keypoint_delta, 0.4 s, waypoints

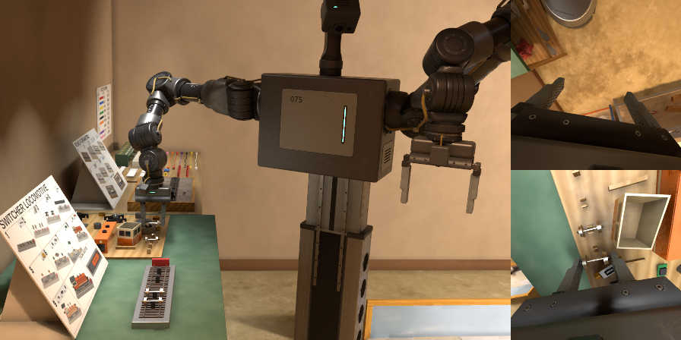R -313 539 1654, 0 100 0, -100 0 -10, 51. L 361 255 981, 0 100 0, 89 0 -45, 110. Base. Camera 605, 1 21 98, 100 -4 0

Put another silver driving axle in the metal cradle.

R511463448489500499511500501 L500500500 B500500500
